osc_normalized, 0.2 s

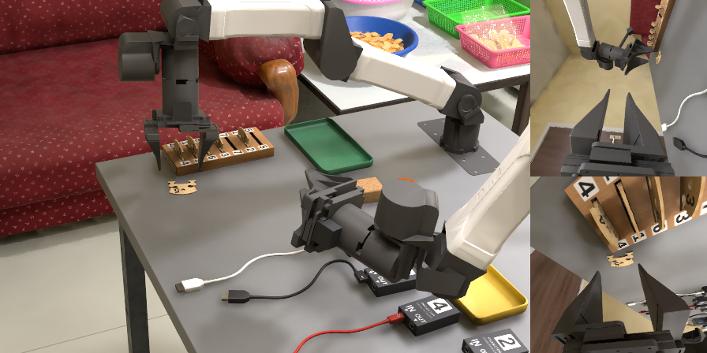R 574 -330 42, 10 31 -95, -98 22 -4, 62. L 459 -65 141, 43 -90 8, 21 1 -98, 28. Camera 890 871 797, -31 -79 -53, -94 35 2

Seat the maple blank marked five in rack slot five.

[-0.020, 0.051, -0.004, -0.127, 0.034, 0.014, -0.65, 0.000, 0.001, 0.000, 0.000, 0.000, 0.000, 0.25]
